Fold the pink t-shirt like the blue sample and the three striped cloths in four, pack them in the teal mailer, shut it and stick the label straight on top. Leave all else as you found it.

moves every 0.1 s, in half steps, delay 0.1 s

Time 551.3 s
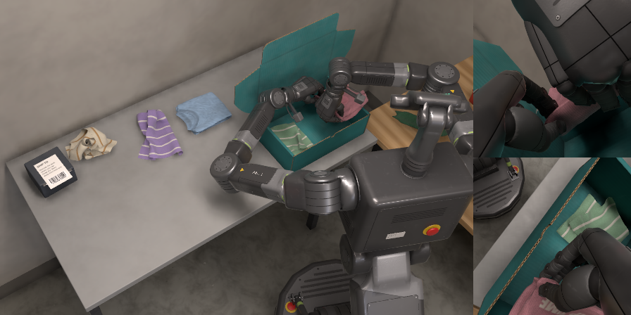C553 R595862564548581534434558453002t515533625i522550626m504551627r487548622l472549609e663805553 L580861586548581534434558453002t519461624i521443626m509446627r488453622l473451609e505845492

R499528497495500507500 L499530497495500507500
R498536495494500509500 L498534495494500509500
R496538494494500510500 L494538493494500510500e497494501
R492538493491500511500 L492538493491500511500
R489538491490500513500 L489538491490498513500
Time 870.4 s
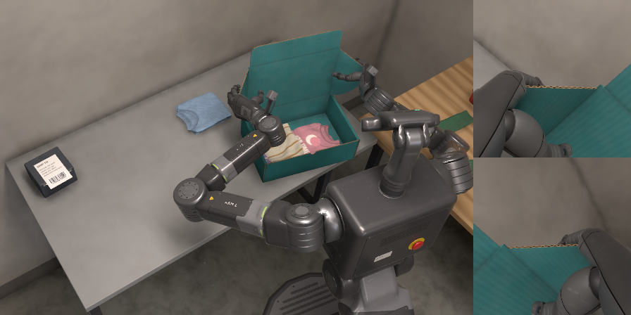C553 R596828588426534558562500579065t515506625i521588625m504586625r488586622l472590609e681853528 L519828561521534592597500478065t515492624i521410625m504414625r488413622l474408608e480830458

R495496485499492497500i499504500l501500500 L513496495497508501500i502496500l499502501
R495496485499492497500i500496501l501499500 L511496494497510501500i501500500
R495496485499492497500i500494501 L512498492497510501500i499506501
R495496485499492497500i501494501 L512498492497510501500i498507501
R495496485499492497500i500496500l500498501 L514498493497510501500i498506501l500501500
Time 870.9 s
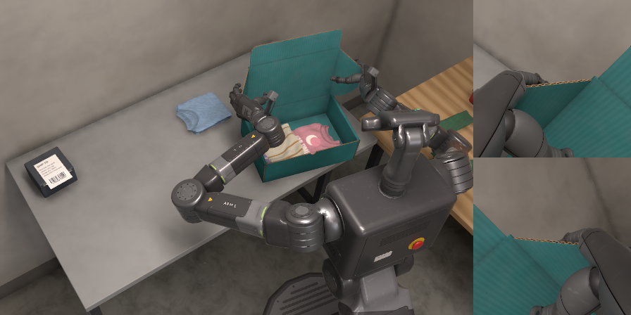C553 R594828585423536552556500583069t515505625i521590625m504588625r488589621l473590609e683852527 L522828560528536589595500470070t515494624i522407625m504412625r488412622l472409609e478829456

R495498485499490497500i500497500 L514496493497510501500
R495498485497490497500 L512496492497510501500i500502500
R495496487497490497500i501500500l500500499 L512496492496510500500
R493496486499490497500i500499500 L514498493497510501500
R493496484499490497500 L516498493497510501500i500503500
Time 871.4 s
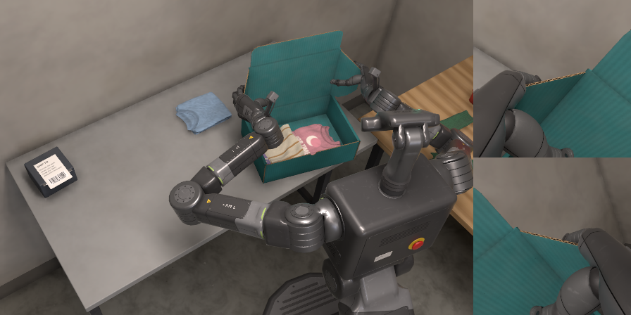C553 R593827582420539545549500587069t515505625i521590625m504589625r488589621l473588609e685851527 L525828558535539585593500462070t515494624i521409625m504410625r488411622l472410609e477828454

R493498486499490497500 L515498495497510501500i500505501m501503500l500499500
R492496488499490497500i500495501 L512496496497512501500i500507501
R491496490499488497500i501493501m500496501l499505499 L512498498497512501500m501505500
R491498490499488497500i501491501r500499500l499504499 L512498498497512501500i501509501
R491498490498488499500i501489501m501494500 L513498499497514501500i501510501m501506500
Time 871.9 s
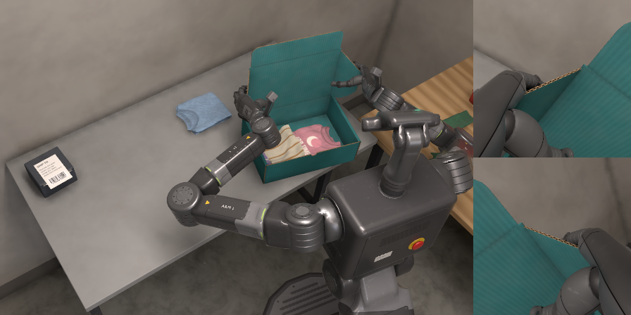C553 R593827580418542539543499590073t515505625i520594625m503592626r488589621l473590609e687849527 L526828557540541582590500456071t515494624i521407625m504410625r488411622l472409609e476826452

R489498489498488499500i501488501m501493500 L513498499497514501500i501511501
R489498491499488497500i501487501 L513498501497512501500i501512501m500505500
R489498491499488497500i501486501m501494500 L513498501497512501500i501513500
R489498491499488497500i501486500 L513498501497512501500i501513500
Ri501486500e507488505 L513498501500512500500i501513500
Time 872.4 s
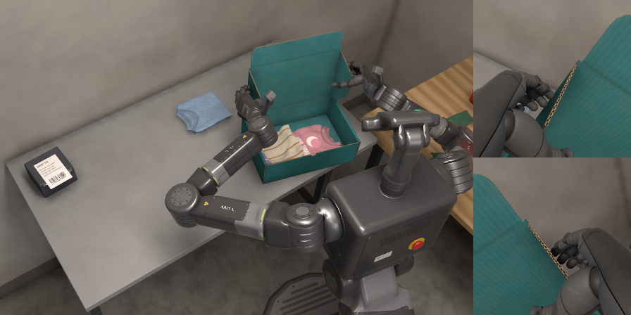C553 R592827579417544534538500593070t515505625i520592625m504588626r488589621l472590609e689848527 L527828557545544578587500450069t515494624i521408625m504413625r488411622l472409609e475825450

R489498491499490497500i501486500m500496499 L513498501500512500500i501514501
R487498490498488499500i502485500 L515498500i501515501
R487500490500488500500i502484500m500497499 L515500500497510501500i501516501m500501500e497488501
R487500490500490500500 L517500500497510501500i502517500
R487500490500490500500i502482500m500499500 L516500502498510499500i502519500m500500501
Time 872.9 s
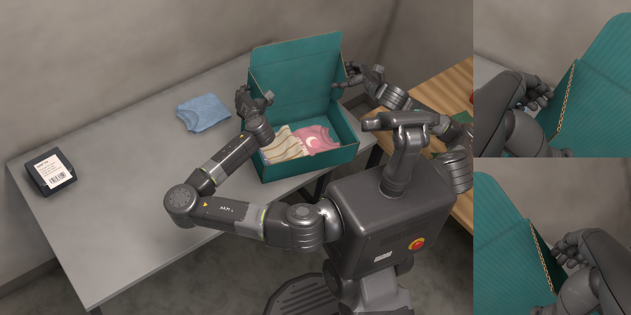C553 R592827579416545530534500594069t515505625i520592625m504586625r488589621l472590609e691846528 L527828556548545575584500446069t515494624i520406625m504414625r488411622l472409609e474823449

R485500489 L518500503500510500500i502520500m500498500
Ri502481500m500500501 L518500503500510500500i502522500
R483500489500492500500i502480500m500501500
Ri502479500 Li502523500
Ri502478500m500501500 Li502524499
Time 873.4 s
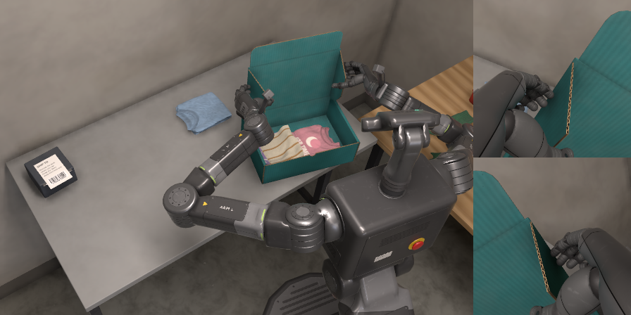C553 R592827579416545529533500594068t515505625i520591625m504586625r488589621l472590609e691846528 L527828556549545575584500445068t515494624i520411625m504412625r488411622l472409609e474823450

Rm500502500
Ri501497500 Li500495501
Ri500503501 Li499485501
Ri500507501 Li499484501
Ri500509501
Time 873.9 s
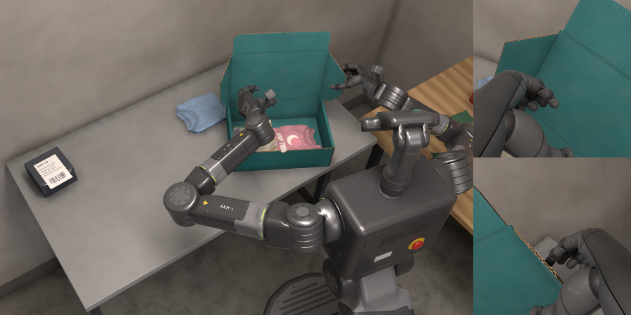C553 R590827578415545527530500595061t515505625i522574625m504588625r488589621l472590609e690846528 L529828557551545573582500443064t515494624i521419625m504412625r488411622l472409609e474823450

Ri499510500
Ri499509500
Ri499506499 Li500499500
hold
Ri500502500
